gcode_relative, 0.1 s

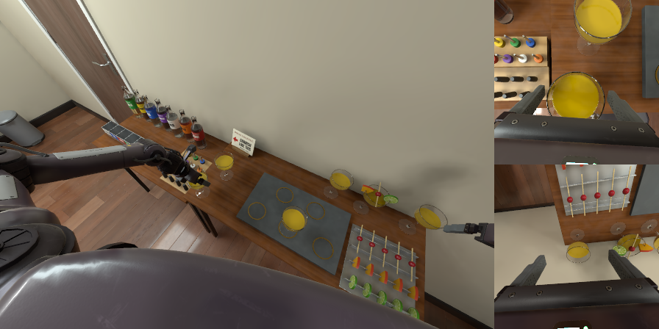R 390 -579 282, 33 -11 -94, 32 95 0, 110. L 483 327 134, 33 -15 -93, -39 -92 0, 110. Base. Camera 125 16 819, 57 14 -81, 23 -97 0

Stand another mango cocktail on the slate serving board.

T2 G91 G1 X0.2 Y0.1 Z-5.9
